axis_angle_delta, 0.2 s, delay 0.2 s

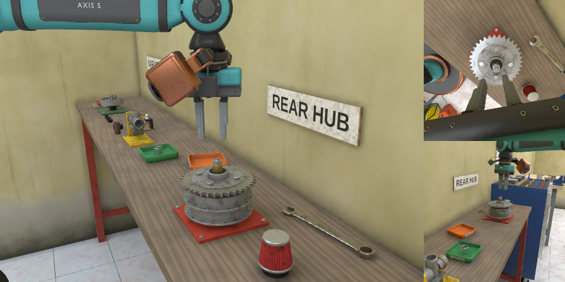R 603 -173 185, 0 0 -100, 93 -38 0, 30. Camera 421 -840 385, 25 92 -30, 96 -27 -3

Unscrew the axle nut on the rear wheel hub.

position: 0.8 0.5 -2.5; rotation: 0.02 0.02 1.00 1.6
